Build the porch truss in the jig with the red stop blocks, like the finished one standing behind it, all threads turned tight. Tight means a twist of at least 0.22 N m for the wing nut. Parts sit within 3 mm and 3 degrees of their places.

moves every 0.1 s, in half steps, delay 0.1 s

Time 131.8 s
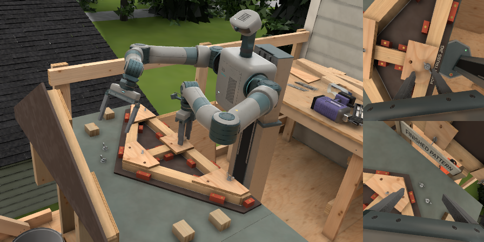C529 R444703593472591468409485538128e461655699 L525726608500600500550500586054e558657530

L454500474
L445500494
L448498515
L452498531
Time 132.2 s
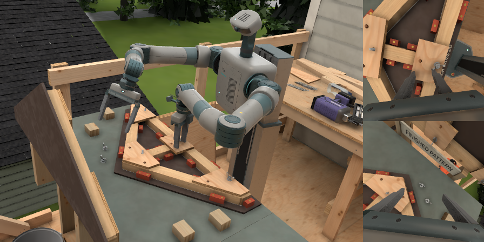C529 R444703593472591468409485538128e461655699 L518726602501600501550499586054e559658530

L464498545
L480498557
L506498556e459496528
L531498548e474492520
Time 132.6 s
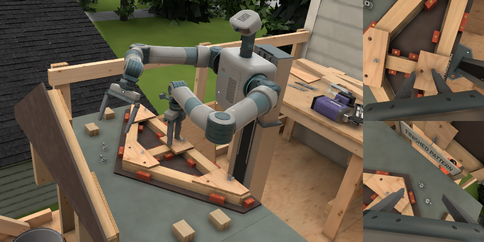C529 R444703593472591468409485538128e461654699 L512726610500600500550500586053e550657535

L549500530e496496503
L558500512
L555498490
L551498475
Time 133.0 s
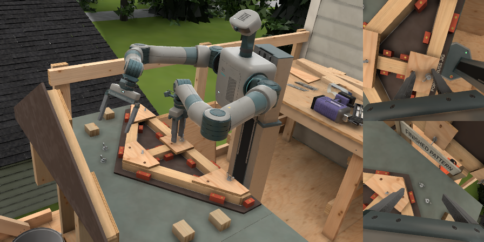C529 R444703593472591468409485538128e461654699 L519726614500600500550500586054e551656535

L536498483
L517498506500502500472
L497500525
L486500528
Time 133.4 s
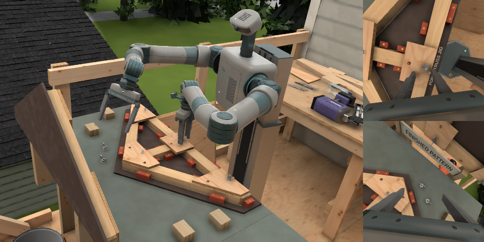C529 R445703593472591468409485538128e461654699 L525726612500600500551500586028e553657533

L485500520500516498500
L491498511500542500500
L499498504500572500500
L503498504500594500500e498500502
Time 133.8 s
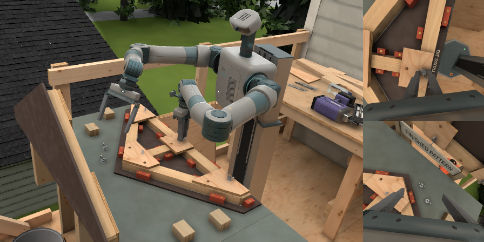C529 R444703593472591468409486538128e461654699 L523726615500600500559500581026e550657535

L502498502500608500500
L500498502500612500500
L502498502500614500500e502504498
L502498502500614500500
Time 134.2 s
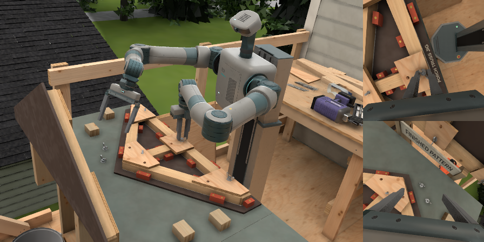C529 R444703593472591468409485538128e461655699 L523726615500600500597500525026e550658535

L502498502500614500500
L502500502500614500500
L502500502500614500500e502502498
L502498502500614500500
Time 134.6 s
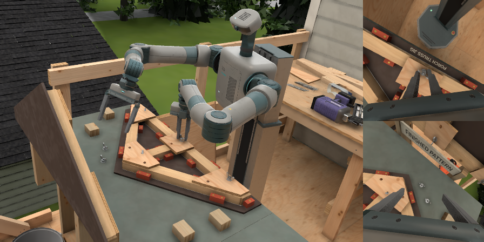C529 R444703593472591468409485538128e461654699 L523726615500600500591500458026e550658535

L502498502500596500500
L502498502500568500500
L503498504500538500500
L503498504500518500500
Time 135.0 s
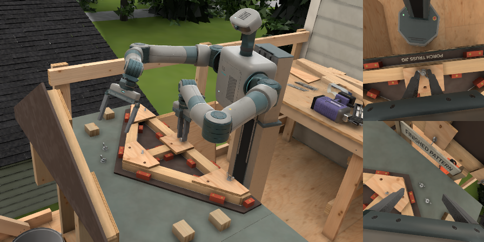C529 R444703593472591468409485538128e461654699 L523726615500600500557500418027e550658535

hold
hold
hold
L503498504500504500520
hold
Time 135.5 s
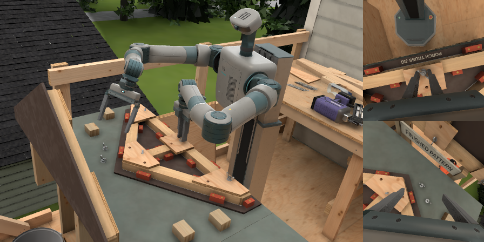C529 R444703593472591468409485538128e461654699 L523726615500600500554500416027e550658535

hold
hold
hold
hold
R490528516509516491460 L500466500500498500500
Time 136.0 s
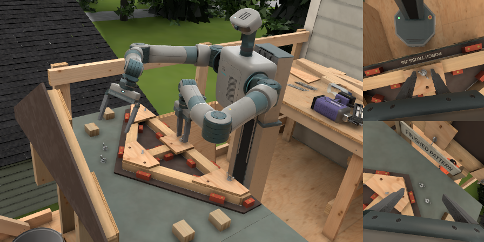C529 R444703593472591468409485538128e461654699 L523726615500600501553500415047e550658535

R476558530518534481460 L496434501500492500500
R464592543526552470460 L477414495506468503500
R459604550527562464463 L456418492515444506500
R460604548525560462500 L440438486521422509500e543480472
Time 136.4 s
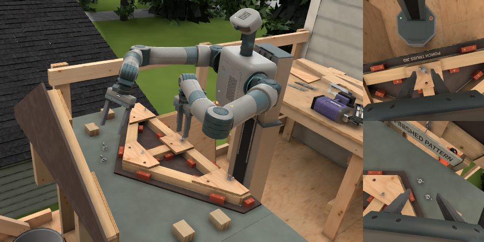C529 R440714598479596483417491555072e463659692 L521716615499600502561502421047e552651534

R468592543519554465500 L431458483522414513500e541490474
R476570534512542472500 L427474480521408517500
R483548525507530481500 L425478480517408520500
R492524515505518489500 L424478478515408524500
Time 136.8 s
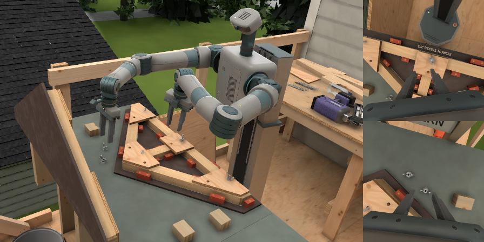C529 R434729604495600498435499576058e466664687 L510709612489599511589514457047e557650531

R497510508 L424478476512408525500
L428480474510410525500
L430480473506414525500e482488513
L440482478501426522500e474486516
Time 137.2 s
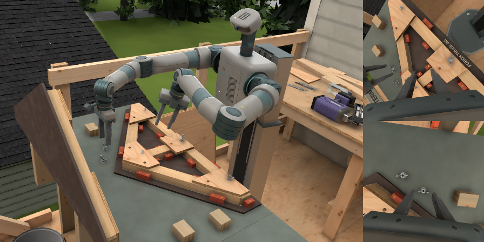C529 R433732606500600500441500581058e467666684 L495705607468595506594530518047e558649530

L453484482499442518500
L472490490500464512500
hold
hold
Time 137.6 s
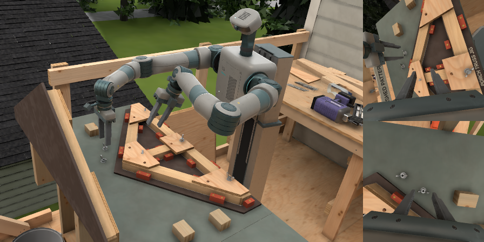C529 R433732606500600500441500581058e467666684 L487703603459591495580539546047e555648533

hold
hold
hold
hold
hold
